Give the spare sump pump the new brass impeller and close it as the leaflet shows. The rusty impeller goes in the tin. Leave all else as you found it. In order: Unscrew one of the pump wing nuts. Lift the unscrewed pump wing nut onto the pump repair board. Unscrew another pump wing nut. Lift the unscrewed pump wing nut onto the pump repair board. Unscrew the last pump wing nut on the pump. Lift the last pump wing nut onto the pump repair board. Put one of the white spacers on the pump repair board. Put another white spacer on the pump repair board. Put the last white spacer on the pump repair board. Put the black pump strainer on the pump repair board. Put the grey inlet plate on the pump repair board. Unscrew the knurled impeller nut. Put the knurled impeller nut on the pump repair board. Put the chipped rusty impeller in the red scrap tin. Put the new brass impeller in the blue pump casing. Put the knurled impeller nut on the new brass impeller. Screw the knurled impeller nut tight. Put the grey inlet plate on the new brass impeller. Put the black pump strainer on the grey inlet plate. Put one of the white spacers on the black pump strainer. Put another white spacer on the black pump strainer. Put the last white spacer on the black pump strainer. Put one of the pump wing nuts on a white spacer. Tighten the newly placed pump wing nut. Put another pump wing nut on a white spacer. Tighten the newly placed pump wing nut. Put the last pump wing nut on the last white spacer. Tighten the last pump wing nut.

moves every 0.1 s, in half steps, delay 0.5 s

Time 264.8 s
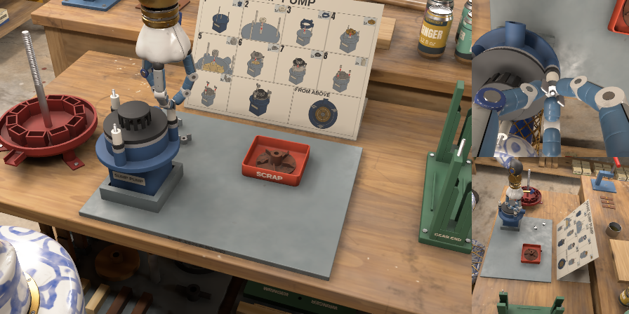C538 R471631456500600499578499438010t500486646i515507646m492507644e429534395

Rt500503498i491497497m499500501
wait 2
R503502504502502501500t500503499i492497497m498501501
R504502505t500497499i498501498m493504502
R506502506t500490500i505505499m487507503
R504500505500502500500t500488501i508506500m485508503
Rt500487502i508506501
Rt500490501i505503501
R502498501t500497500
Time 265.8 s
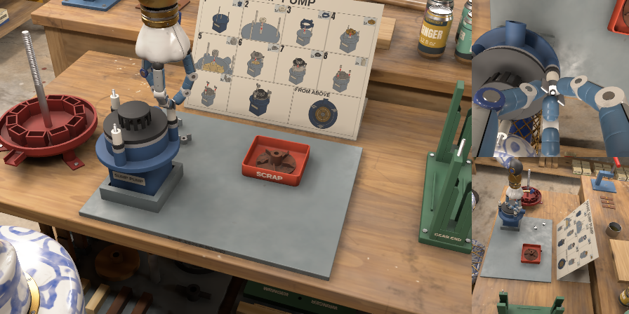C538 R471631456500600499578499438010t500486646i515507647m493505643e429534395

R501492498t500501500
R500472500
R500452504t500502500
R501452523500496500500
R501466548500490500500
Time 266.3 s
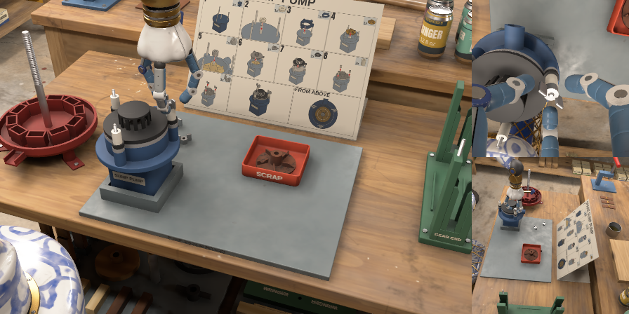C538 R472631456500600500578500437038t500472647i523513646m477513646e429534396

R503490579500484500500
R505512598500482500500
R504536599500480500500
R505558589502478501500
R504580570502478501500
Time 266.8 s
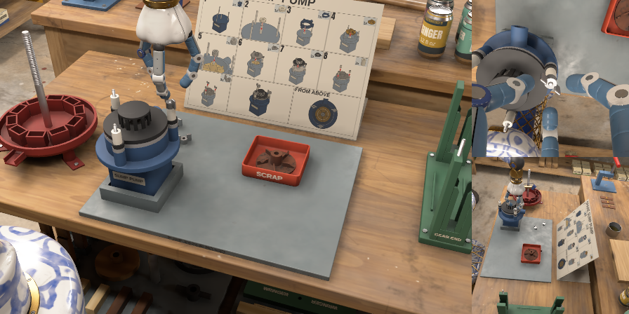C538 R472623459500600500578500438038t500473647i523514647m476513646e429533395

R502596551503478499500
R503606529503478499500
R501608512503480499500
R501610503503480499500
R500606500503480499500
